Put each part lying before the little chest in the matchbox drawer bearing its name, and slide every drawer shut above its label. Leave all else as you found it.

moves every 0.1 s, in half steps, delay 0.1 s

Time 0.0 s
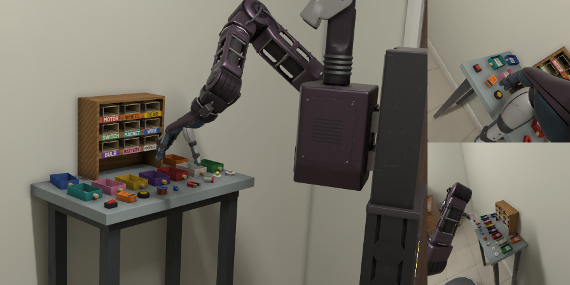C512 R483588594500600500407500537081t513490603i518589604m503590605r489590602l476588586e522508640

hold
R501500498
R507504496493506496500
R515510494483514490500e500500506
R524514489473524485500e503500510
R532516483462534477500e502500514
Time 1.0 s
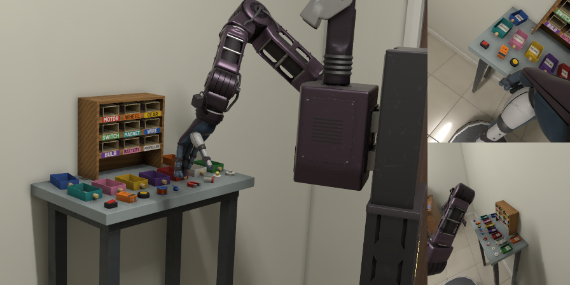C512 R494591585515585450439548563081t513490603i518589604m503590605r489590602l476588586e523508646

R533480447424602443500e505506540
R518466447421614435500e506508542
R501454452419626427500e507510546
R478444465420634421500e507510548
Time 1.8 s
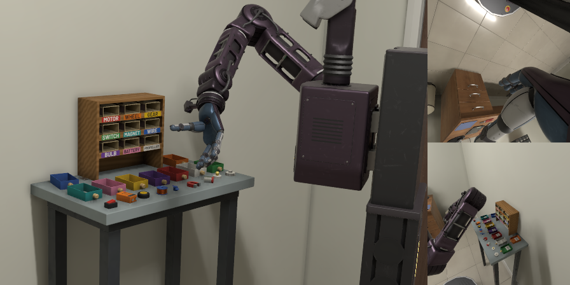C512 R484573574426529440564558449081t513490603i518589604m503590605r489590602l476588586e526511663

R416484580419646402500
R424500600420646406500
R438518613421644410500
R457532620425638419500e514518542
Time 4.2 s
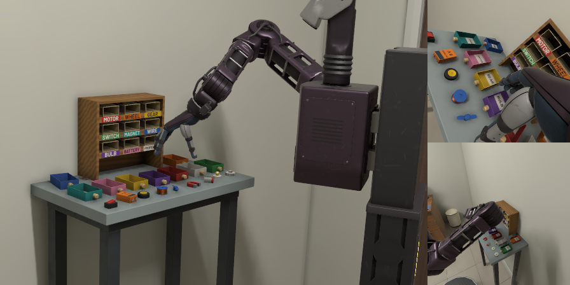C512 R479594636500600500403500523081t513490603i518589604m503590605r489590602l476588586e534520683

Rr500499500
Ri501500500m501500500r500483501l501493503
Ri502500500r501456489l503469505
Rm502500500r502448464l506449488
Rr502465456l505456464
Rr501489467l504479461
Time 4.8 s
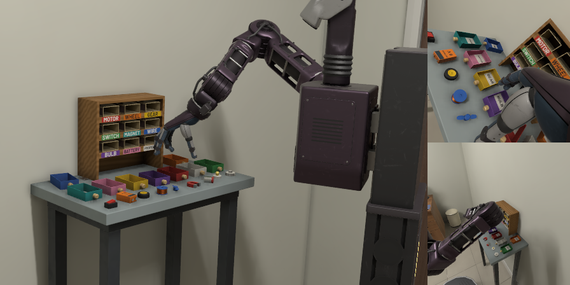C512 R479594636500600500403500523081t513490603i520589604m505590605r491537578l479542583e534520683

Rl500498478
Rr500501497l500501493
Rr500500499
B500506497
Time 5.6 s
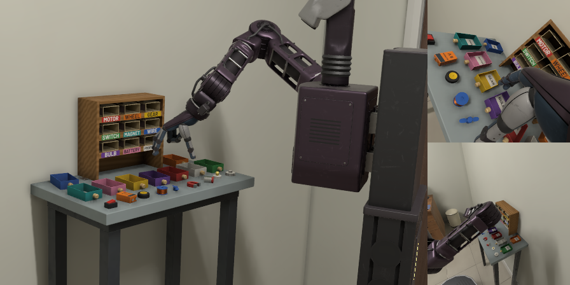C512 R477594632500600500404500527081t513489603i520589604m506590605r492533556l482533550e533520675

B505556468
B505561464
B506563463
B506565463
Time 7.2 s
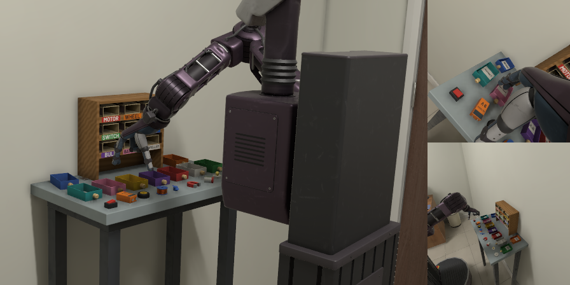C512 R456594602500600500414500551081t513489603i520589604m506590605r492533556l482533550e523520630

E499500
E484500
E456500
E428500
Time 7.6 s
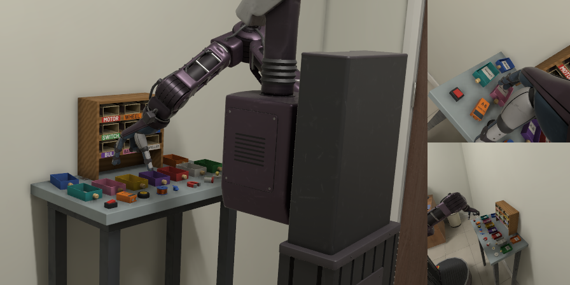C512 R456594602500600500414500551081t513489603i520589604m506590605r492533556l482533550e523520630

E413500
E420500
E447500
hold
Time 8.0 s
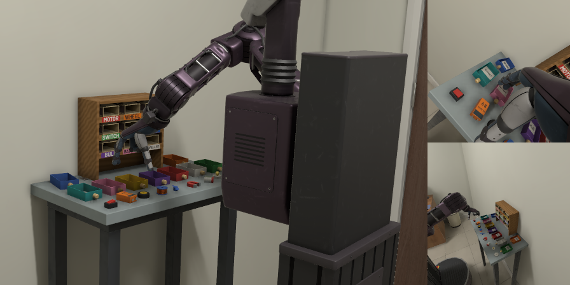C512 R456594602500600500414500551081t513489603i520589604m506590605r492533556l482533550e523520630

hold
hold
hold
hold
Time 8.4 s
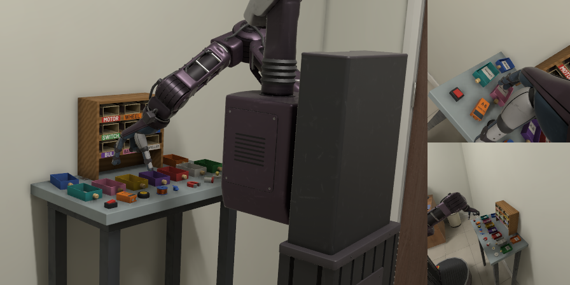C512 R456594602500600500414500551081t513489603i520589604m506590605r492533556l482533550e523520630

hold
R494528510500502500500t500505501i500493501m500494500
R486558522500504500500t500512501i500485501m500488500
R483574530t500513501i500486501m500488500
R486566526500504500500t500510500i500496500m500490500
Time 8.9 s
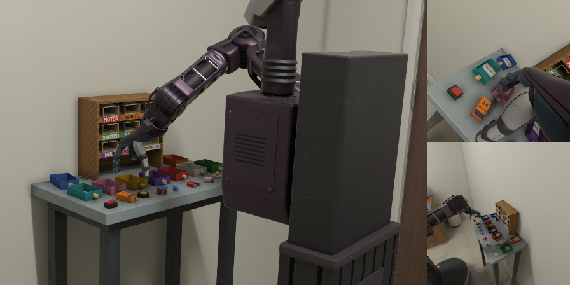C512 R454602606500600500415500553065t513500605i520575606m505579605r492533556l482533550e520527632

R492542516i500498500m500495500
Rt500504500i500498500m500498500
R499502497t500511500i500493500m500495500r500501498l500500498
Rt500504500i501500500m500498500r500501500l501500500
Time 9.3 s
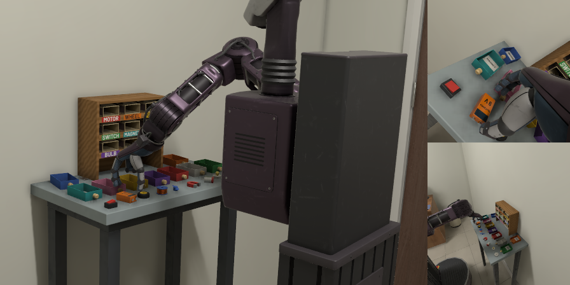C512 R453608608500600500416500554048t513510605i520571606m505572605r492534555l482533549e519531634

Rt500498500i500501500m499500500
R498506496m500502500r500500501l500500501e495498497
R495516492501498498500t500496500m500501500
R496526491
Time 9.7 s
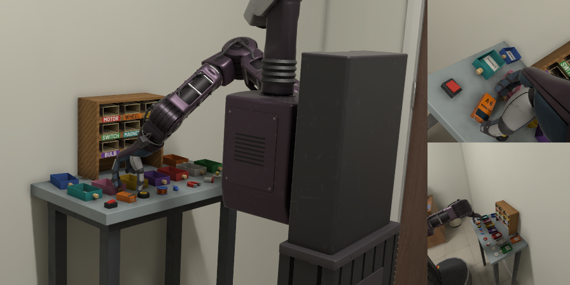C512 R453609607500600500415500553054t513507605i520573606m505573605r492534556l482533550e517531633

R498528492500498500500
R500522496
hold
hold
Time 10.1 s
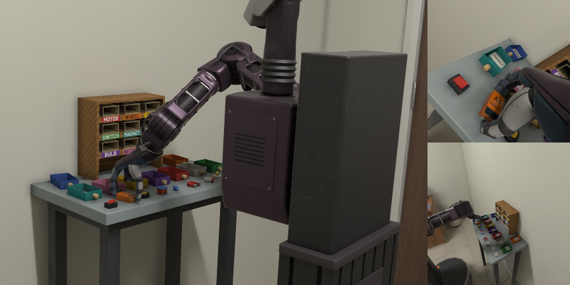C512 R452614607500600500415500553054t513506605i520573606m505573605r492534556l482533550e516534634

hold
R499500497t500505500i500496500m500495500
hold
Ri500496500m500495500
Rt500504500i500496500m500495500
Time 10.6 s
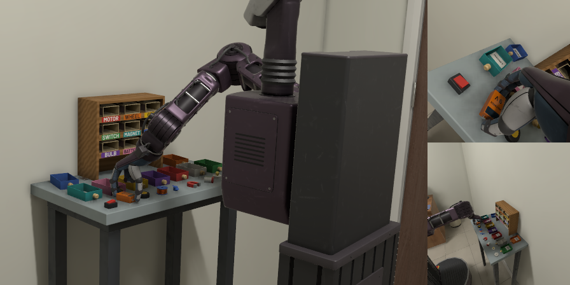C512 R452614607500600500415500553046t513510605i520569606m505569605r492534556l482533550e516534634

Rt500504500i500495500m500495500
Rt500499500i500495500m500500499
Rt500504499i500499499m500498499
Rt501513499i500497499m500495499r500500498l500500498
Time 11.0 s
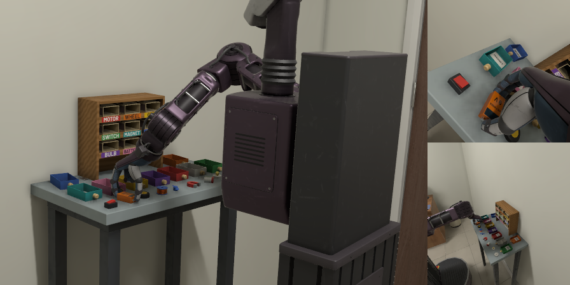C512 R452614607500600500415500553044t513509605i520566606m505567605r492534556l482533550e516534634

Rt501520497i499494499m500492499l501500498
R499496497i499492499m500491498r500500497l501500498
R499476497t501518497i499490499m500489498l501501498
R496452502502500501500r500500498
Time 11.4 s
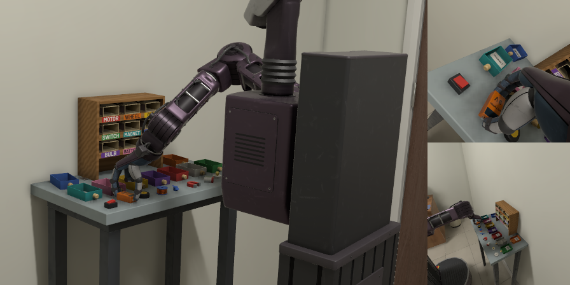C512 R452612607500600500415500553040t513513604i519566605m505566605r492534553l482533548e516533633

R485442519504504505500t501518497r500500498l500500498e517460492
R467446541506510509500r500500498l500500498
R448474564510514514500
R437500576514516516500t501519496r500500498l500500498
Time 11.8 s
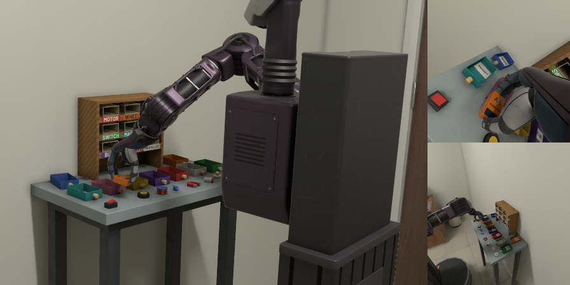C512 R446603614495600504418493557040t513512605i519565605m505565605r492534551l482534545e518529633

R442514572512516515500e484546511
R455512557510512514500e488546511
R475508532506508509500r500501498l500501499
R491502511
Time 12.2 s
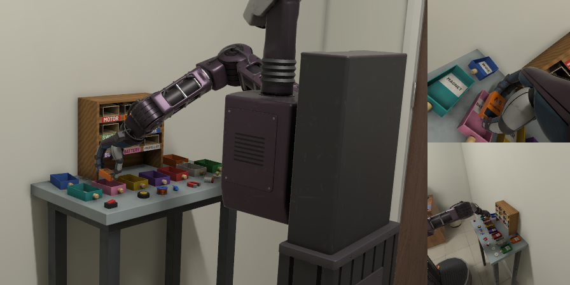C512 R437605627487599511425483563040t513512604i519565605m505565605r492534548l482534544e516536634

hold
hold
hold
R497512501
R496522502
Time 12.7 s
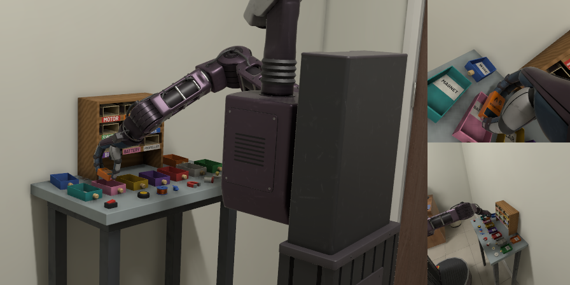C512 R437605627487598511425483563040t513512604i519565605m505565605r492535548l482534543e515537634

R496528502
R498524499
R501514498
hold
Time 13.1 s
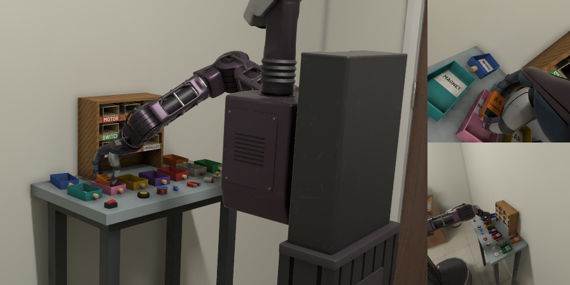C512 R436611627487598511425483564040t513512604i519565605m505565605r492535548l482534543e514540635

hold
hold
R499502497t501513498i500494499m500493498r500501499
Rt500504500i500498500m500498500r500501500
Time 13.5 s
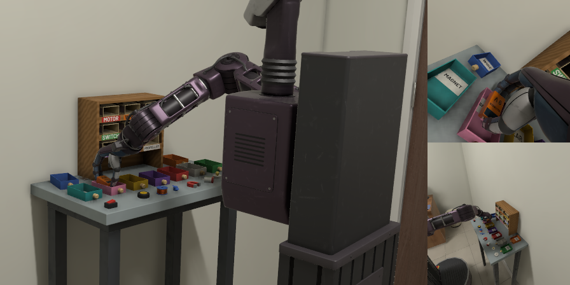C512 R436611628487598512425482563041t513512604i520565605m506565605r492535547l482534543e514540635

Rt500499500i500501500m500501500r500499500
R502498497500498500500t500497500i500504500m500503500r500499500
R508482498499492497500t500496500i500506500m500506500r500499501
R518466502499486497500t500496500r500500502l500499503
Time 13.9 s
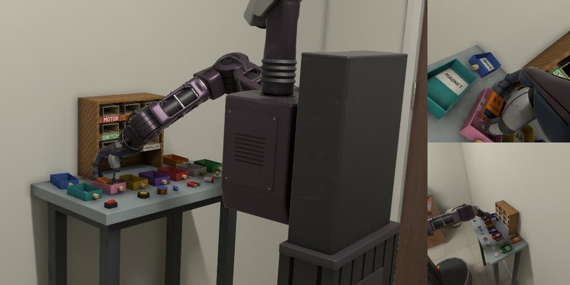C512 R437609628487599511423483561049t513508605i520570605m506570605r492534548l482534543e515540635

R535470505499476497500t500498500i500502500r500500504
R547486508499468494500m500501500l501498503
R553498510498462492500l501499504e578504533
R554500508498460492500m500499500r500500502e580514531
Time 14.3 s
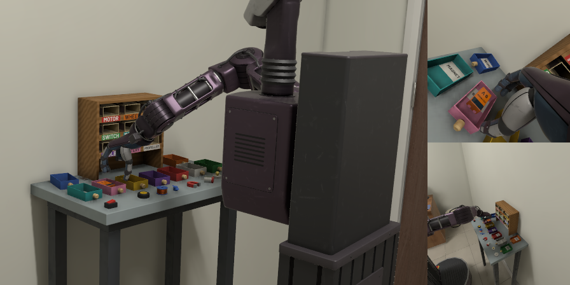C512 R446606630489599507410487542052t513507605i520571605m506572605r492534552l482532548e527537640

R554502508500460493500e579520529
R554502508499460494500t500501500r500500502e576518522
R554502508499462494500l500500501e570516516
R556502509498462492500r500500502e571510512
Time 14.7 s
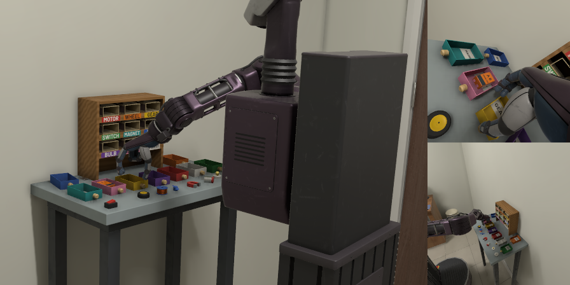C512 R456607631491599505403490520051t513507605i520571605m506571605r492534554l482533550e542541645

R556500509498460492500e564510507
R554500508500460493500e561514505
R553500510500460493500e559516504
R553502510500460493500
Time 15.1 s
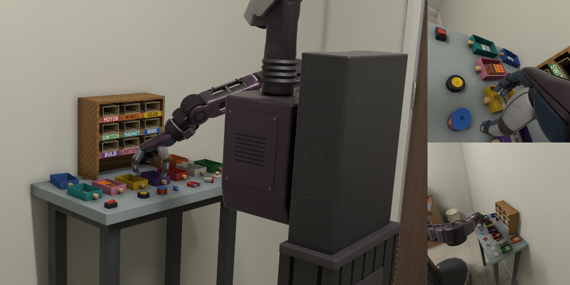C512 R467607633495600502400495494051t513508605i520571605m506571605r492534555l482532550e554544646

R551502509500460493500
R551502506500462493500
R544500505499466494500
R536500504498472496500
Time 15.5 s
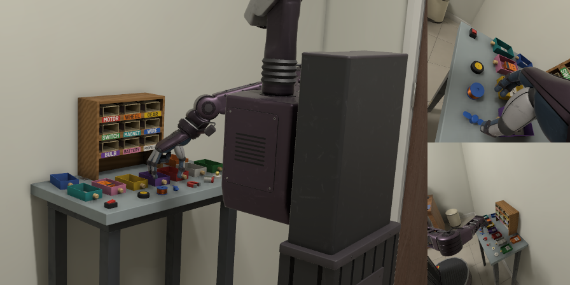C512 R477607635499600501405499469051t513508605i520571605m506571605r492534555l482532550e563547646

R519500503499484497500
R507500500
R501500498501498498500
hold
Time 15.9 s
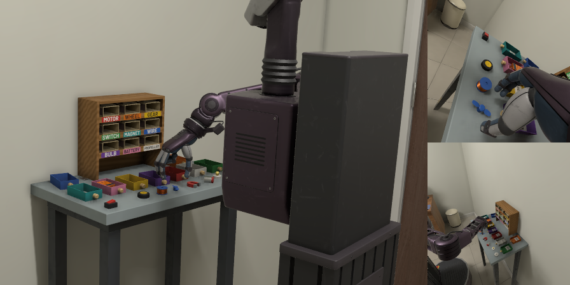C512 R479608636500600500407500462051t513508605i520571605m506571605r492534555l482532550e564548646

hold
hold
Rt500512500i500488500m500488500
R498500499
Rt500511500i500488500m500488500
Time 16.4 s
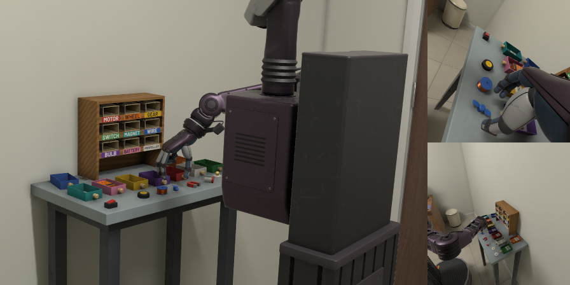C512 R479608636500600500407500462034t513516605i520562606m506562605r492534555l482532550e564548646

Rt500503500
Rt500503500i500496500m500496500
Rt500504500
Rt500505499i500496499m500497499
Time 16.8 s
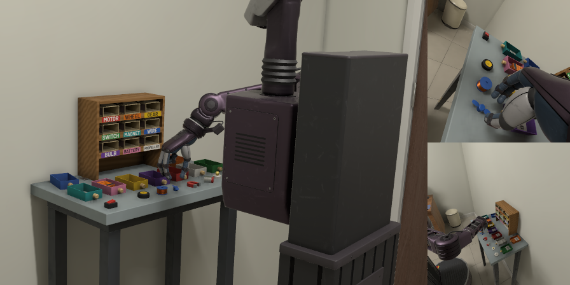C512 R479608636500600500407500462021t513522605i520556606m506555605r492534555l482532550e564548646

R500502496t500502500i500499500m499500500
R504514490500502500500
R506528487m500501500
R505534489500502500500
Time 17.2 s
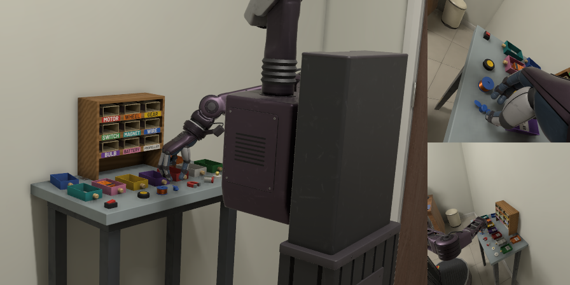C512 R480611634500600500407500463019t513523605i520555606m505555605r492534555l482532550e564549646

R502532494
R500520496
R499508497
hold
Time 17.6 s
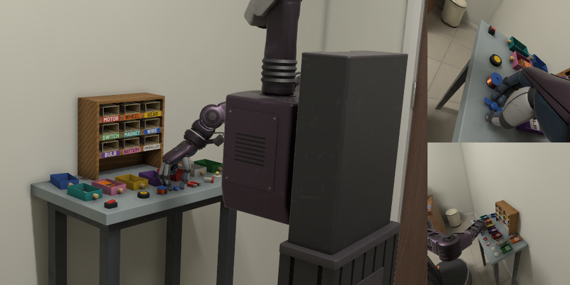C512 R480615634500600500407500463020t513523605i520555606m505555605r492534555l482532550e564551646

Rt500501500
hold
Rt500506500i500494500m500496500
R499502497
Rt500507499i500494499m500495500
Rt500506499i500494499m500495500
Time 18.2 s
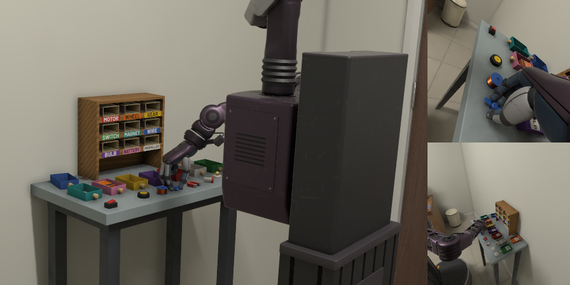C512 R480615634500600500407500463010t512527605i520549605m505551605r492534555l482532550e564551646

Rt500506500i500495500m500495500
Rt501500500i500501500m500497500
R500502500t501505498i499499499m500499499
R500502500t501510496i499497498m500497497r500500498l500500498
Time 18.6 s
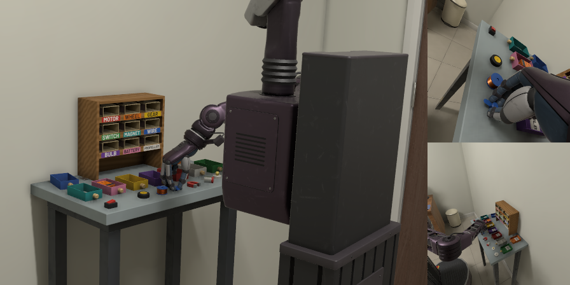C512 R480615634500600500407500463007t513529605i520548605m506549605r492534555l482532550e564551646

R500488500t501512496i499495498m499496497
R498464499r500500498l501500498e507484497
R503448514500508500500t501509497r499500498l501501498e515482495
R509452539500520500500r499500498e523482493
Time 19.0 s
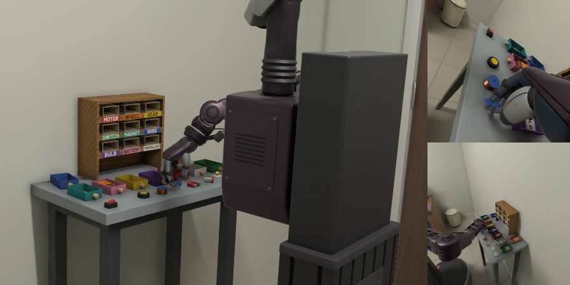C512 R481608636500600500406500467005t513530604i520547605m505549605r492534552l483533547e565549646

R514470563500532500500r500500498l500500498e530492493
R517488577500538500500
R519500583500542500500t500509497r500500498l500500498
R517502584500542500500
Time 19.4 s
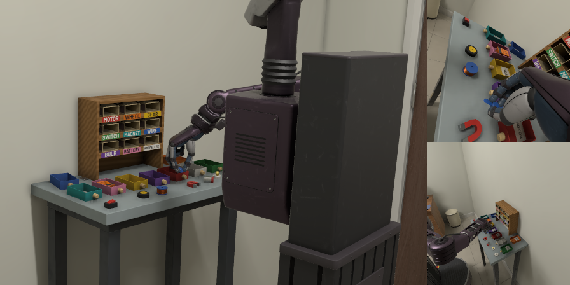C512 R484606652500600499400500492005t512530604i520547605m505549605r492534550l482533545e570548644

R519504583503542499500
R519504583503540499500r500501498l500501498
R519502583501540498500
R519502583500540500500
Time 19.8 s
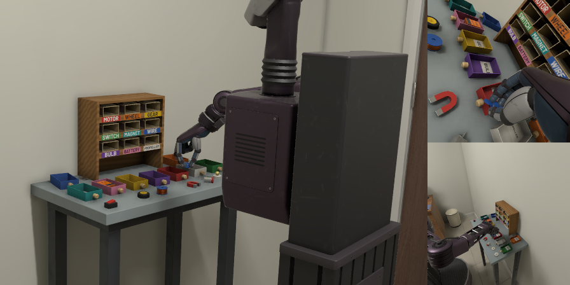C512 R487607666500600500401500516005t512530604i520547605m505549605r492535548l482534543e572549644

R517502575502538501500
R514502561503532499500r500501499l500501500
R508500540503522499500
R503500518
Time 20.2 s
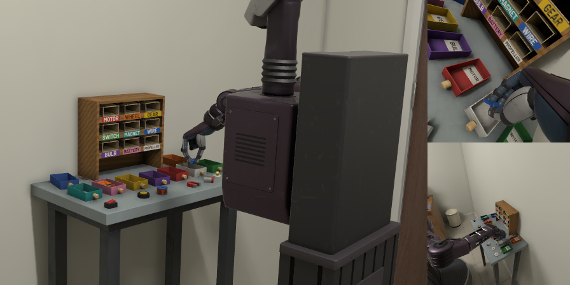C512 R490607679500600500407500538005t512530604i520547605m505549605r492536547l482535543e571550644

hold
hold
hold
R497512493
R495526490
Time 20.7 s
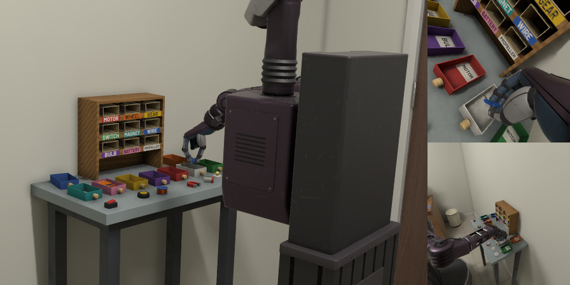C512 R490608680500600500408500538005t512530604i520547605m505549605r492536547l482535543e571550645

R494534491
R496530495
R499518497
hold
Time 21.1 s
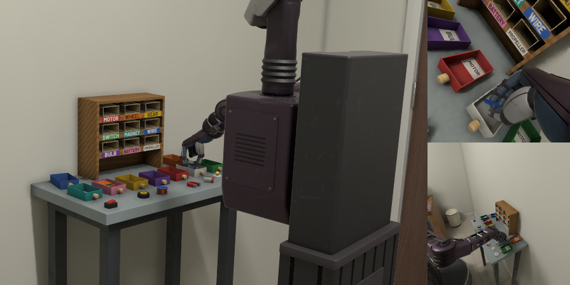C512 R490614679500600500408500538005t512530604i520547605m505549605r492536547l482535543e570552645

hold
hold
R499500497t500507498i499496499m500497499
R499502497t500502500i500499500m500499500
Rt500499500i500501500m500501500
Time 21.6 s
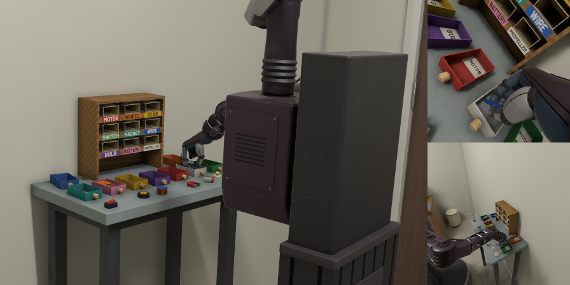C512 R490614679500600500408500538006t512530604i520547605m505549605r492536547l482535543e570552645

R499496497t500497500i500503500m500503500
R500472496t500495500i500505500m500505500
R504450490500496500500t501491500i500510500m500510500r500500501l501498502
R518454469500486500500m500507500r500498505l500499502
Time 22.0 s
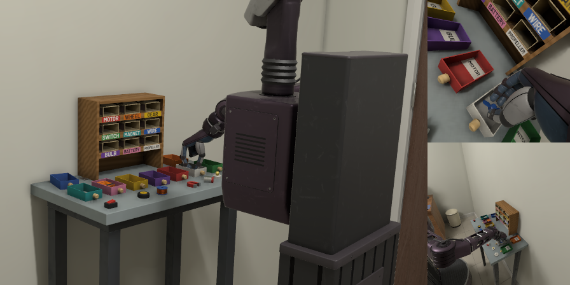C512 R490610678500600500407500538017t512524604i520553605m505555605r492536547l482534543e571551645

R534476443500474500500i500506500r500499504l500499505
R544492426498464499500l500499504
R545500425498462499500r500500502l500500503
R540504433500466500500m501500500
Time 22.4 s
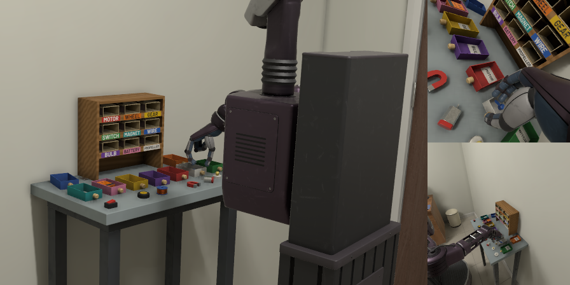C512 R497607666500600500402500518027t513520604i520559605m505559605r492535552l482533548e582554641

R530504445500474500500r500500502l500500501
R516502467498484499500
R507502485498494499500r500500502
Rl501500501
